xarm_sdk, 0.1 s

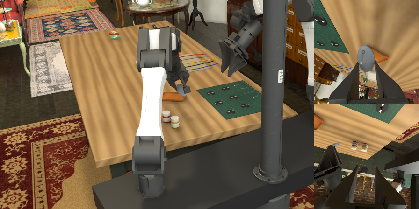R 405 -171 965, 3 77 -63, -99 -5 -11, 36. L 536 -45 894, 53 -31 -78, 15 95 -28, 33. Camera -771 611 1526, 83 -35 -43, -43 -90 -9
right.set_servo_cartesian([404.9, -170.9, 965.1, -170.1, 50.1, -79.4])
right.set_gripper_position(405)
left.set_servo_cartesian([536.2, -44.6, 894.5, -160.3, 33.5, -177.5])
left.set_gripper_position(369)

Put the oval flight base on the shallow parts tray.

right.set_servo_cartesian([404.9, -170.9, 965.0, -170.2, 50.3, -79.5])
left.set_servo_cartesian([560.1, -51.2, 889.8, -165.3, 39.8, -183.1])
left.set_gripper_position(317)
